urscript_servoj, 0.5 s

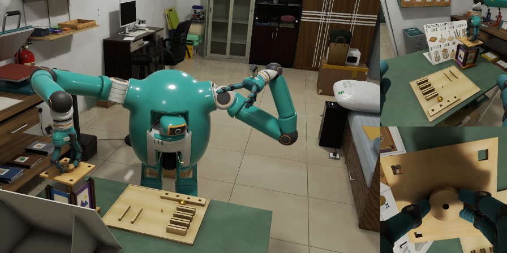R joints 114 82 -89 93 -72 90 63, 499 -340 222, 0 -1 -100, -88 48 0, 32, tips 0 -24 145, 12 25 146, -12 25 146. L joints 34 60 62 142 -61 90 -72, 280 247 413, 59 -75 -29, -78 -62 2, 126, tips 0 75 145, 12 -74 147, -12 -74 147. Torso joints 452. Base. Camera 1618 30 873, -91 4 -40, 2 100 4
servoj([1.9957, 1.4356, -1.5607, 1.6263, -1.2550, 1.5680, 1.0993]) # right
rq_move(191) # right
set_thumb([0.000, -0.024, 0.145]) # right
set_index([0.012, 0.025, 0.146]) # right
set_middle([-0.012, 0.025, 0.146]) # right
servoj([0.5991, 1.0405, 1.0892, 2.4799, -1.0575, 1.5622, -1.2490]) # left
rq_move(0) # left
set_thumb([0.000, 0.075, 0.145]) # left
set_index([0.012, -0.074, 0.147]) # left
set_middle([-0.012, -0.074, 0.147]) # left
set_torso([0.452])
set_base([0.000, 0.000, 0.0000])

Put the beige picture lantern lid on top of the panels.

servoj([1.9849, 1.4408, -1.5616, 1.6372, -1.2580, 1.5508, 1.1155]) # right
rq_move(221) # right
set_thumb([0.000, -0.006, 0.138]) # right
set_index([0.012, 0.011, 0.142]) # right
set_middle([-0.012, 0.009, 0.142]) # right
set_base([0.000, 0.000, 0.0001])
